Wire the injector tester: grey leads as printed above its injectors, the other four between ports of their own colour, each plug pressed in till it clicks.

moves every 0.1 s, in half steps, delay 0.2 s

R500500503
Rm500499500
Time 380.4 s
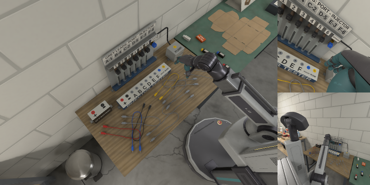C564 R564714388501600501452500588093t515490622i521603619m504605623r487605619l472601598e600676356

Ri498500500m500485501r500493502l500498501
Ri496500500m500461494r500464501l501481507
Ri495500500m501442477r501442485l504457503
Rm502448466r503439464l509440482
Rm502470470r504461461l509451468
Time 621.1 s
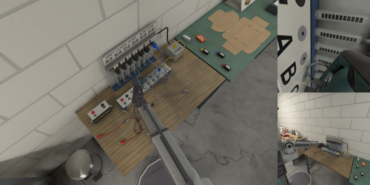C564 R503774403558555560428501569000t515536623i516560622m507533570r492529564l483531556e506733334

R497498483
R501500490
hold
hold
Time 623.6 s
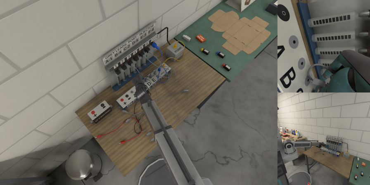C564 R504774400544576548428498569000t515536623i516560622m507533570r492529564l483531556e513727337

R499500504492460497500t501515494i501490497
R499498504494456497500t502517494i502487497
R499498501499456496500t502518493i503484495
R501500499501460496500t502520492i503482495
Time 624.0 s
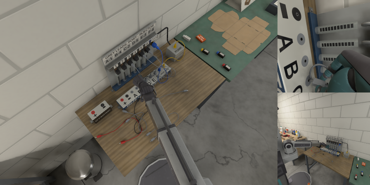C564 R503775401534577554413504549000t515537623i516561622m507533570r492529564l483531556e519725340

R503500497503468497500t502522490i503480493
R504500499503480500500t502524489i503478492
R501500501501490501500t502518493i503484495
R500500500t502512496i502490498
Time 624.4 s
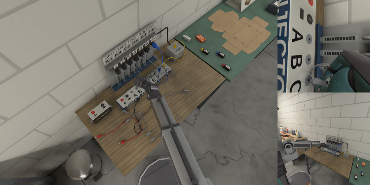C564 R503774401521576562404506526000t515538622i516561622m507533570r492529564l483531556e526725343

R500500500
Rt501512496i501489497
hold
hold
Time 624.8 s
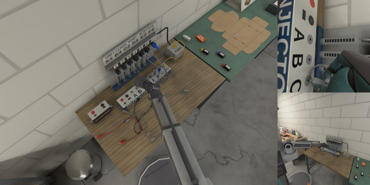C564 R503774401519576562403505523000t515537623i517561622m507533570r492529564l483531556e528725343

R499500501500506500500
R499502501503518497500
R497502500507528496500
R494502500510534496500t501513495i502487497
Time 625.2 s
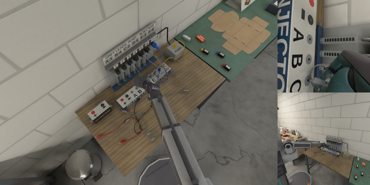C564 R503774401521576562404505526000t515538623i516562622m507533570r492529564l483531556e527725343

R493502501510536496500t501515494i502485496
R492502503508536494500t502517493i503483495
R492502503508538494500t502519491i503481494
R492502503510538496500t503521490i504479493
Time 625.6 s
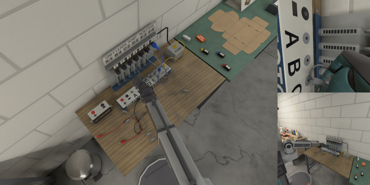C564 R503775401538571559413506549000t515538623i516561622m507533570r492529564l483531556e519727338

R493502501511538494500t503523489i504477492
R494502503511538494500
R496500501511538494500
R497500500511538494500
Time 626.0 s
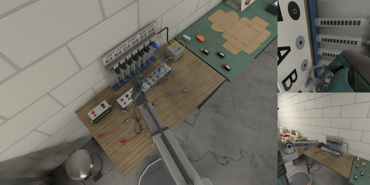C564 R502775401553566553427504568000t515538622i519561622m507533570r492529564l483531556e507729336

R499500499510536496500
R500500497508534494500
R501502496507528496500t503520492i501481494
R503502497506522497500t503522490i501478492
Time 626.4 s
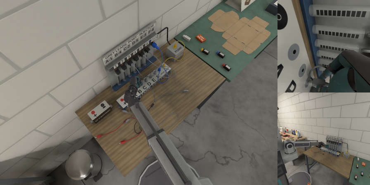C564 R502775400569560540450500587000t514538622i518561622m507533570r492529564l483531556e496733337

R501502499503514497500t503520492i501480494
Rt503514495i502487497l501500500
R501502501500502500500t503511496i502489497
hold
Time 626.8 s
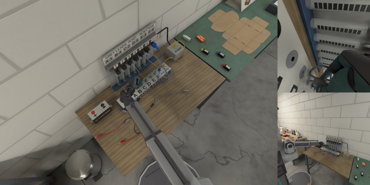C564 R502775399576557532463497593000t514538622i516561622m507533570r492529564l483531556e489735338

R501500501t502513495
hold
R500500500501500499500
R499500499506500500500
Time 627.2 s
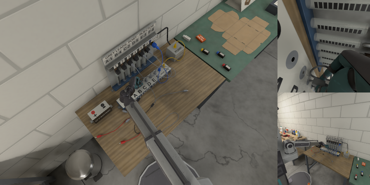C564 R502775399576557532463497593000t515537623i516561622m507533570r492529564l483531556e489735338

R497500497510500501500
R499502499
R500506500503500500500
R501510501
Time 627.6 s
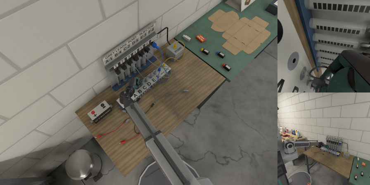C564 R502775399576556534463493593000t515537623i516561622m507533570r492529564l483531556e488736337

R501510501
R501508501t502514495i502488497
Rt502517494i502486496
Rt503519492i503484495
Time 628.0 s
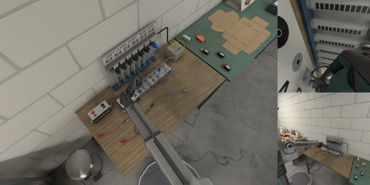C564 R502776399576555535463492593000t514537623i516561622m507533570r492529564l483531556e488738337

Rt503521491i503481494
Rt504521490i503479493
Rt505523489i504477492
Rt506530484i506469487m500500501l501500502
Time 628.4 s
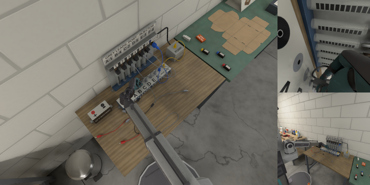C564 R502776399576555535463492593000t513539622i516562622m507533570r492529564l483531556e488738336

R503508500501500499500t507535479i507463482
R503512497504500499500i503462481l500500501
R504512496506500497500m500500499
R506514497
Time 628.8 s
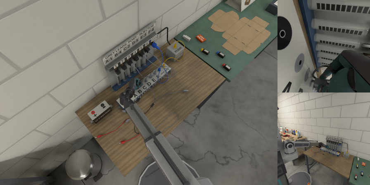C564 R502777399576554536463491592000t511540621i517562622m507533571r492529564l483531557e488739336

R506516497
R507516499
R506516500
R506514500
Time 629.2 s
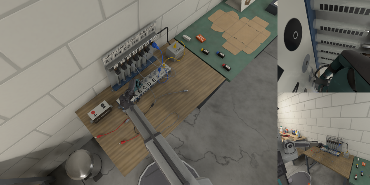C564 R501778398576553537463489592000t510541621i516563622m507533570r492529564l483531557e488742335

hold
R506508500
hold
hold
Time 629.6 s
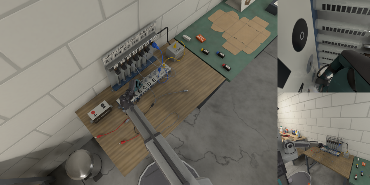C564 R502779398576553537463489592000t509541621i516563622m507533570r492529564l483531557e488743335

R506508500497502503500
R507510499497500506500
R508512500496500507500
R508512500496500507500
hold
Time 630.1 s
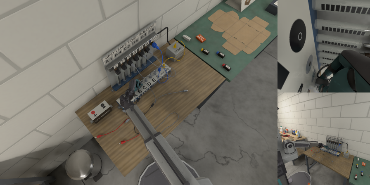C564 R502779398575554537463488592000t509542621i516563622m507533570r492529564l483531557e489742335

hold
R504504501i507461482
R500498503t510522489i505470489m500500503r499500502l501500502
R494496503t507501498i501490498m500500508r499501509l500500505
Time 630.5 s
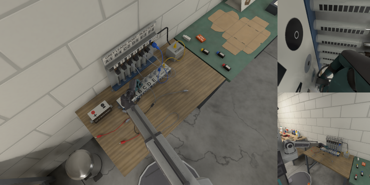C564 R502779398573557537463488592000t508542620i516564622m507533570r492529564l483531557e490741335

R490496501t506486501i499504500m500502511r499501508l500501512
R483496497t506485501i499507501m500502508l500501508
R475492492t505486501i499508501m499503509r500501503
R475474486501498501500t501494500m499502507r500501503l500501502
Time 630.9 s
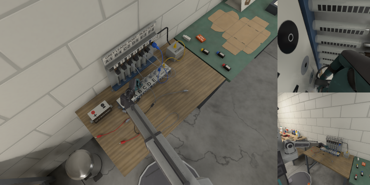C564 R501779399574557536463489592000t512537621i516563622m507533577r491529571l483531562e489740336

R479452479504498504500i500501500r500501503l500501502
R487428467510504516500t499501500r500501503l500501502
R496414459514514528500l500501504
R511412455517526540500
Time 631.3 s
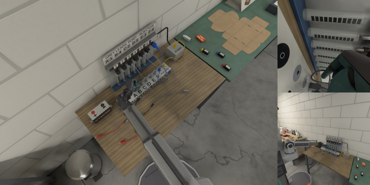C564 R496773395572558538462487592013t516525622i515570623m506536586r491531576l482532567e485736332

R528420455517534545500
R545436458516540547500
R557454460516542547500
R564470465514546545500
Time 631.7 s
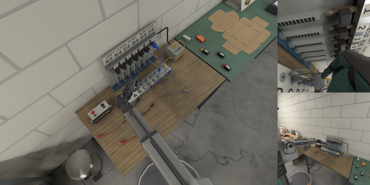C564 R497756386561571534484469594012t515525622i515569623m506536587r491531578l482532570e488720323

R565480466514548545500
R566488467514548542500
R566494470514550540500
R565498472514552537500
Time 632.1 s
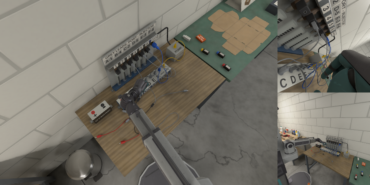C564 R509749377543586526526460588012t515526622i515569623m506536587r491531578l482532570e497710318

R565500475516552535500
R565502477514554534500
R565506483514556531500
R565508489514556528500
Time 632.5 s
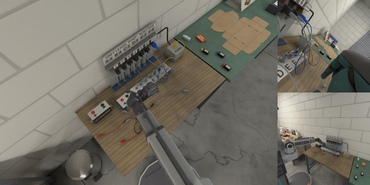C564 R522748371526594524566465567012t515526622i515569623m506536587r491531578l482532570e506706316

R565510492516558527500
R565514497514558525500
R564516501514560523500
R564518507514560520500
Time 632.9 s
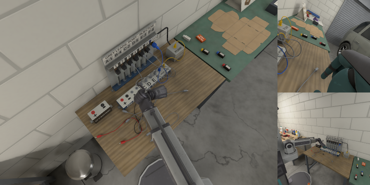C564 R536749367515595527593477530012t515526622i515569623m506536587r491531578l482532570e514704320

R562520514514562517500
R561524521513562516500
R561526527513564513500
R559528531511564508500
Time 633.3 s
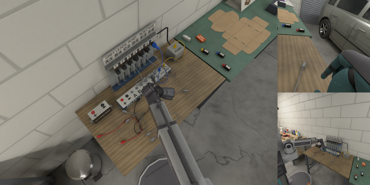C564 R549752369512594532599492485012t515526622i515569623m506536587r491531578l482532570e523705330

R559532537510564507500
R562538542508564506500
R564546547506564503500
R562558545501560499500
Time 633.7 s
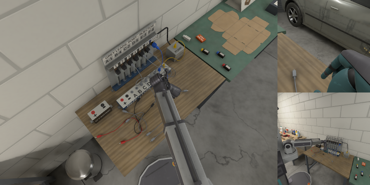C564 R560758374519592533585502447012t515526622i515569623m506536587r491531578l482532570e533709348

R557568542499552499500
R542568531496534499500
R527564521493516499500
R513550510493504499500
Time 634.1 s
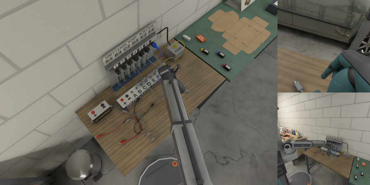C564 R576771384533591524549505413012t515526622i515569623m506536587r491531578l482532570e545719370

R504536504496500499500
R501518501497500500500
hold
hold
